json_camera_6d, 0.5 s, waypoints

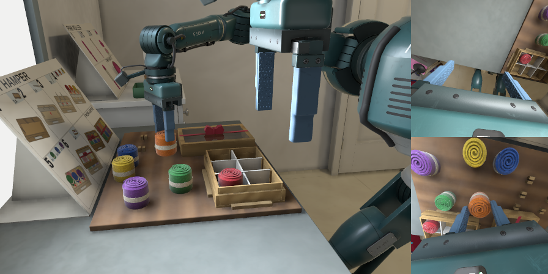R -96 -11 754, 3 94 33, -50 -28 82, 50. L 86 -28 369, 3 94 35, -13 -34 93, 110. Base. Camera 357, -3 -94 -34
{"right": {"position": [-0.096, -0.011, 0.754], "rotation": [-0.868, 0.188, -0.460, -0.496, -0.278, 0.823], "gripper": 0.050}, "left": {"position": [0.086, -0.028, 0.369], "rotation": [-0.991, 0.068, -0.112, -0.129, -0.339, 0.932], "gripper": 0.110}, "base": [0.000, 0.000, 0.000]}

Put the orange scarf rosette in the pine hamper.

{"right": {"position": [-0.020, -0.029, 0.705], "rotation": [-0.743, 0.240, -0.625, -0.669, -0.233, 0.705], "gripper": 0.040}, "left": {"position": [0.086, -0.028, 0.369], "rotation": [-0.991, 0.068, -0.113, -0.129, -0.339, 0.932], "gripper": 0.110}, "base": [0.000, 0.000, 0.000]}
